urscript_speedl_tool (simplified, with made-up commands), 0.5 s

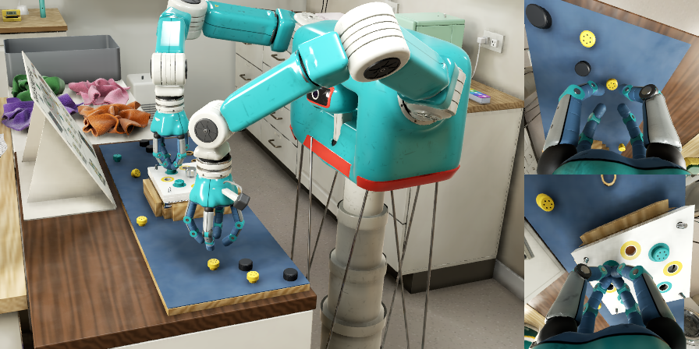R -183 567 1400, 0 100 0, 69 0 -72, 3, tips 0 -9 122, 7 0 121, 0 7 121, -7 0 121. L -70 577 1081, 0 100 0, -17 0 -99, 30, tips 0 22 123, 22 0 123, 0 -21 123, -22 0 123. Base. Camera 656, 1 39 92, 100 -3 0

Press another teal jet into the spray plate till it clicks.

right: speedl(in_tool([0.001, -0.001, -0.033, 0.00, 0.00, 0.00]), a=5)
right: rq_move(228)
right: set_thumb([0.000, -0.006, -0.001])
right: set_index([0.004, 0.000, 0.000])
right: set_middle([0.000, 0.003, 0.000])
right: set_ring([-0.004, 0.000, 0.000])
left: speedl(in_tool([0.000, 0.000, 0.000, 0.00, 0.00, 0.00]), a=5)
left: rq_move(195)
left: set_thumb([0.000, 0.000, 0.000])
left: set_index([0.000, 0.000, 0.000])
left: set_middle([0.000, 0.000, 0.000])
left: set_ring([0.000, 0.000, 0.000])
set_base([0.000, 0.000, 0.000])
